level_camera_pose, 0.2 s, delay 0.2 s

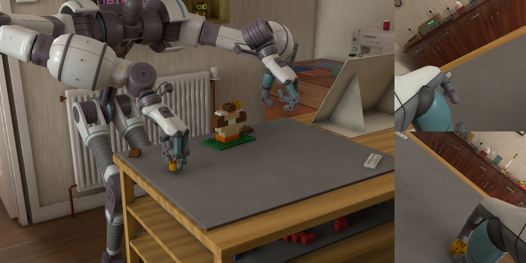R -76 506 1242, 0 100 -1, 64 -1 -77, 13, tips 21 34 153, 24 79 154, 9 54 89. L 250 411 1432, -2 100 2, -69 -2 72, 23, tips 24 -28 133, 25 -89 135, 9 -54 93. Base. Camera 546, -1 32 95, 100 2 0
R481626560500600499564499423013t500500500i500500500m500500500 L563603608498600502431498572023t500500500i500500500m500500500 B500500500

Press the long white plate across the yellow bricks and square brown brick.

R490612574500600499563499423000t502524493i504477493m500500495 L589611592499600500423499563023
